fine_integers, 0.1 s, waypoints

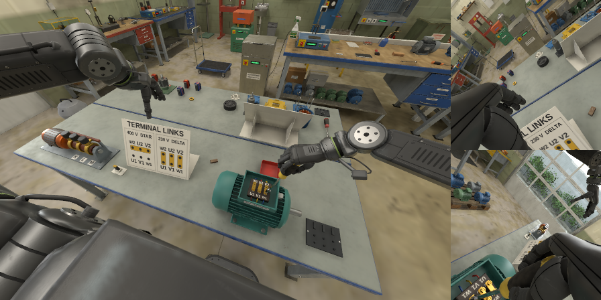R 433 -77 397, 0 21 -98, -24 95 20, 22, tips 13 21 104, 18 55 105, 3 57 106, -10 51 103, -23 52 92. L 444 370 527, 0 0 -100, -98 -21 0, 81, tips 13 10 103, 18 -89 104, 3 -90 105, -11 -90 102, -24 -88 86. Base. Camera 127 26 802, 61 21 -77, 33 -94 0
43304,-7726,39706,-3827,30798,3239,2248,1334,2094,10412,1768,5520,10516,296,5684,10552,-1027,5083,10263,-2281,5197,9183,44356,36975,52750,24413,-19747,-18,8060,1261,1037,10329,1774,-8903,10426,337,-8953,10525,-1054,-9010,10210,-2366,-8787,8575,0,0,0

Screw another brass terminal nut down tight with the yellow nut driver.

43424,-8038,41113,-3844,30741,3102,830,1535,4798,9411,1726,4031,10020,356,4483,10052,-1021,5061,10253,-2283,5279,9185,44339,37009,52750,24350,-19767,-45,8060,1261,1037,10329,1775,-8903,10426,337,-8953,10525,-1056,-9010,10210,-2368,-8786,8575,-67,10,-1
